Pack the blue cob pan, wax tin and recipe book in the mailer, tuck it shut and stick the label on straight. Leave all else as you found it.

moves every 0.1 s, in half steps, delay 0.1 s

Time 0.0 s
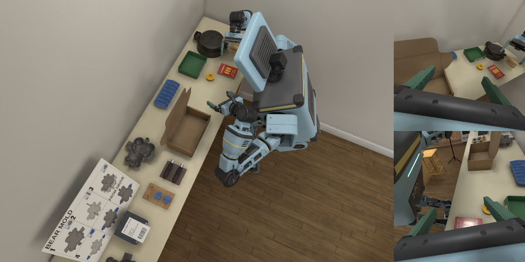C565 R560805515491558419401501512110e616823590 L534777425448549570583508555110e545804335

hold
R485496489504502499500e470500495
R463488472508506499500e433492488
R449482460512510497500e411482482
R439480451514512497500
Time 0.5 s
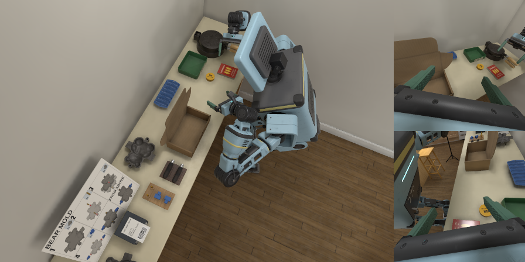C565 R554802509489563423401502516110e603821588 L534777425448549570583508556110e545804335

R429478447516512496500
R423476442518514497500
R421478441518514497500
R418484447516514496500
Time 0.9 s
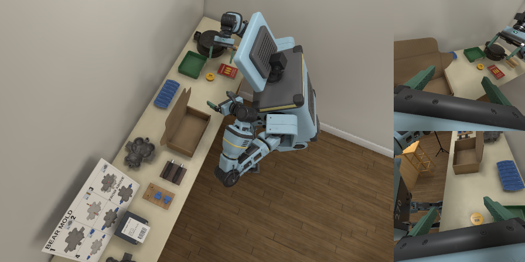C565 R537798497484573434403502525110e579813577 L534777425448549570583508556110e545804335

R414492452514512497500
R408504459513510499500
R404514465513510499500
R403524474510510498500
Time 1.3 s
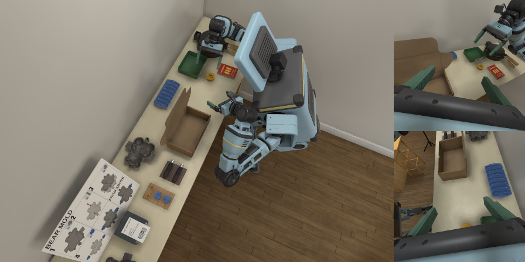C565 R518798487482580443406501533110e564806564 L534777425448549570583508556110e545804335

R405532482508508499500
R405540489506506500500
R407546494504504500500
R409550498504504500500
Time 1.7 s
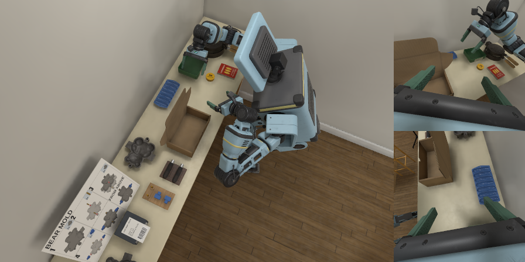C565 R498806484481584449407501537110e557805554 L534777425448549570583508556110e545804335

R409552498
R410554495502504499500
R412556490504504500500
R423558475
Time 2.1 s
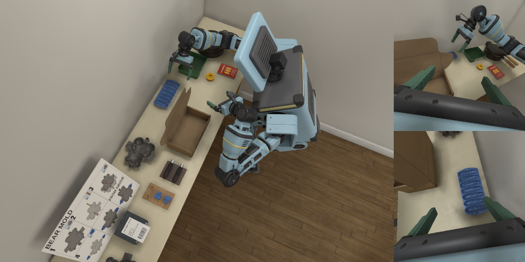C565 R478818482480586452408500539110e551804542 L534777425448549570583508556110e545804335

R440562457500502500500
R464544465
R486518486
hold
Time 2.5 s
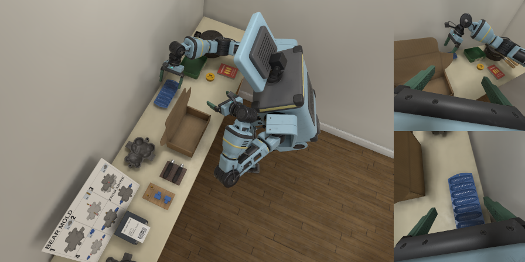C565 R470826475480586453408501540110e548804532 L534777425448549570583508556110e545804335

hold
R490526497
R482550492501500502500
R481558490
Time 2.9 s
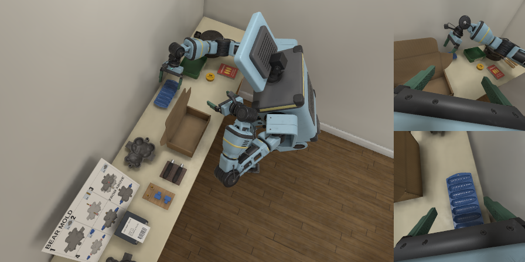C565 R469830475480586453408500540110e548805532 L534777425448549570583508555110e545804335

R483554490
R487550488
R490546487
R494536490
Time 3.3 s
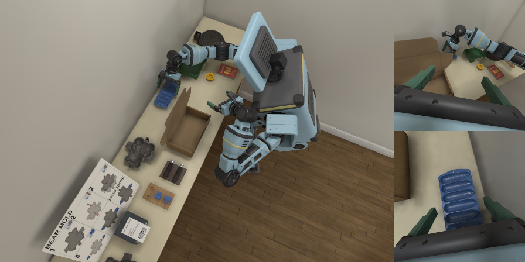C565 R465843472479586453408500539110e547810526 L534777425448549570583508556110e545804335

R498526494
R499514498
hold
hold
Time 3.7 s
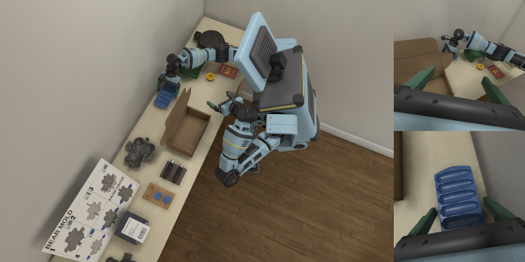C565 R465847472479586453408500540110e547811526 L534777425448549570583508555110e545804335

R500500500500500500460
R500500500500500500460
R500500500500500500460
R500498500500500500460
R500498500500500500490
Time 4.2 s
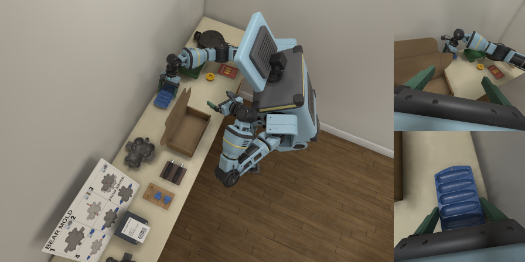C565 R465847472479586453408500540092e547812526 L534777425448549570583508555110e545804335

R500498500500500500490
R500498500500500500490
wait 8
R510482520 L471510481499484496500
R520466539 L440520464498470490500
R525454557 L431524457497464488500
R528444560 L433524456496464491500
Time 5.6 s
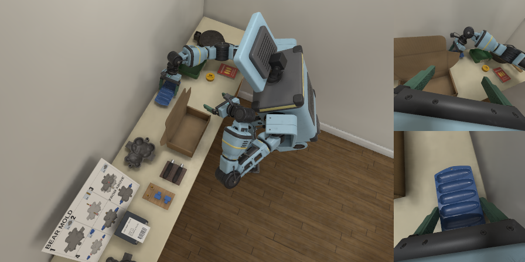C565 R467843476479586453408499540092e548812531 L527779421443552564576505564110e547805333

R519420542 L434522458496464491500
R511398522 L435522457496462491500
R514404531 L435522455496462491500
R530424553 L436522454496464491500
